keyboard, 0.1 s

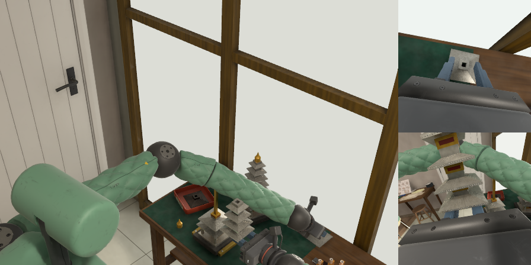R 97 1013 983, -69 0 73, 73 0 69, 25. L 432 1274 1235, 51 73 45, 65 0 -76, 46. Camera 1314, 0 56 83, 100 1 0

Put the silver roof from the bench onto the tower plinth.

R> x10 L> d1 f3 w1
